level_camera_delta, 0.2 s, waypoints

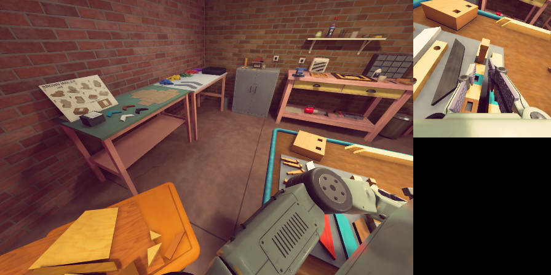R 679 509 312, 34 49 80, 94 -19 -28, 25. Base. Head -29 36. Camera 579, 0 58 81, 100 0 0

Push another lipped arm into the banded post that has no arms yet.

R494500492484492494500 B500500500 E500500
